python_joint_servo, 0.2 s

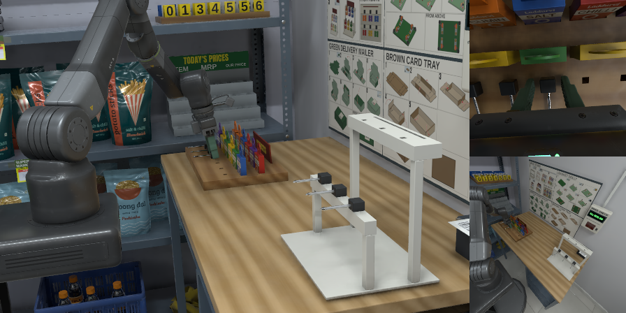R joints -57 57 73 -12 45 65, 471 460 42, 18 0 -98, 1 -100 0, 42. Torso joints 525. Base. Camera 200 -1248 504, 19 95 -27, 98 -21 -6
arm.servo_j([-0.998, 0.991, 1.276, -0.208, 0.784, 1.131])
arm.gripper.move(0.042)
torso.move(0.525)
base.move(0.000, 0.000, 0.000)

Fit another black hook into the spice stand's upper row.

arm.servo_j([-0.998, 0.992, 1.273, -0.207, 0.787, 1.130])
arm.gripper.move(0.002)
